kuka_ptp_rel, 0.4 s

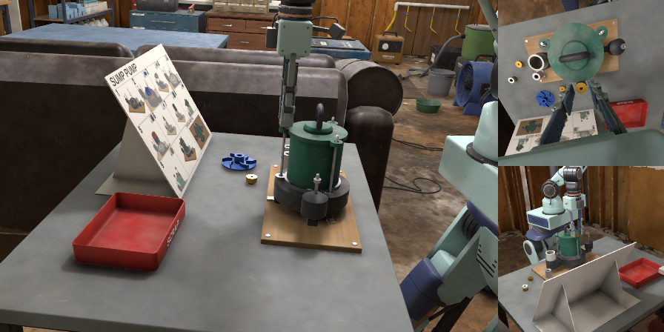R joints -35 47 -86 115 51 71 114, 400 -189 202, 0 0 -100, 10 100 0, 34. Torso joints 372. Base. Camera 572 711 481, -10 -91 -40, -99 9 5

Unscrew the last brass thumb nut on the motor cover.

PTP_REL {A1 -0.31, A2 6.33, A3 -4.30, A4 0.12, A5 5.09, A6 5.08, A7 28.37}
GRIP(14.3)
